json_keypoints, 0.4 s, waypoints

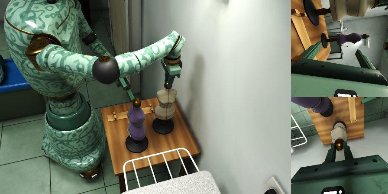R 577 -244 321, 0 -1 -100, -24 97 -1, 24. L 396 -117 128, 35 -94 -2, -32 -14 94, 110. Base. Camera 428 -1039 1093, 4 68 -74, 100 -3 3
{"right": {"points": [577.1, -242.8, 440.8, 581.9, -265.1, 320.9, 571.5, -222.7, 320.6]}, "left": {"points": [354.0, -5.0, 130.8, 375.2, -126.4, 189.4, 416.4, -108.5, 67.4]}, "base": [0.0, 0.0, 0.000]}

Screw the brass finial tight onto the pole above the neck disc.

{"right": {"points": [576.9, -241.6, 438.6, 570.4, -250.5, 318.7, 583.7, -235.5, 318.5]}, "left": {"points": [354.1, -4.5, 131.1, 375.3, -126.0, 189.7, 416.4, -108.1, 67.7]}, "base": [0.5, 0.8, 0.000]}
